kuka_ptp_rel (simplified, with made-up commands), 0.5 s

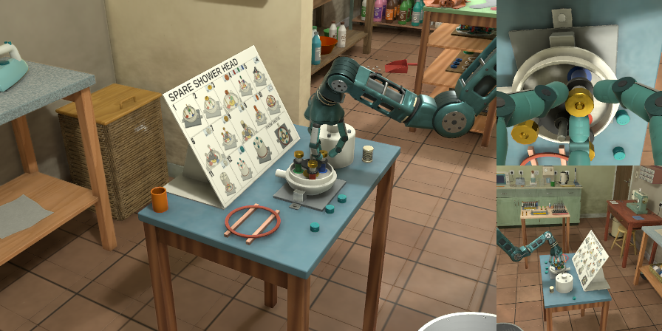R joints -2 25 92 -32 -91 -133, 548 -44 107, 0 0 -100, -60 80 0, 24, tips 0 -20 152, 20 11 152, -16 9 151. Torso joints 730. Base. Camera 480 1232 766, 18 -86 -48, -98 -19 -2

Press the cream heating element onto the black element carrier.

GRIP(33.7)
SET_thumb({thumb_x 0.0, thumb_y -4.0, thumb_z 1.0})
SET_middle({middle_x -4.7, middle_y 2.2, middle_z 0.6})
